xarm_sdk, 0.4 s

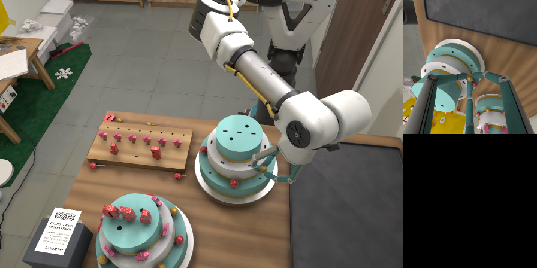R 621 -8 965, -11 -35 -93, 98 -18 -4, 13, tips 0 -13 198, 11 7 199, -11 6 198. Base. Camera 1039 -28 1638, -58 -20 -79, -27 96 -4
arm.set_servo_cartesian([620.8, -8.1, 964.7, -177.2, 21.4, 80.4])
arm.set_gripper_position(62)
arm.move_thumb(0.0, -12.9, 198.1)
arm.move_index(11.5, 6.6, 198.6)
arm.move_middle(-10.7, 5.9, 198.3)
base.move(0.0, 0.0, 0.0)

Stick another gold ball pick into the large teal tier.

arm.set_servo_cartesian([613.8, -12.1, 950.0, -177.1, 21.3, 80.8])
arm.set_gripper_position(1)
arm.move_thumb(0.0, -6.6, 196.1)
arm.move_index(0.7, 0.7, 194.6)
arm.move_middle(-1.7, 1.9, 195.3)
base.move(-0.1, -0.1, 0.0)
